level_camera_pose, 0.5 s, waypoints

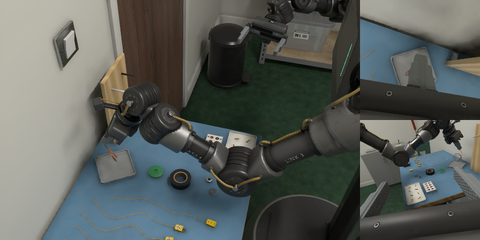R 247 716 1057, -49 7 -87, -87 -5 49, 110. L -208 823 753, -55 83 10, 17 0 98, 0. Camera 946, 0 70 71, 100 0 0
R562679514451507413413495549110 L448706438445583510517500598000

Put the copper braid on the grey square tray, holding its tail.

L450720436445583510517500598000
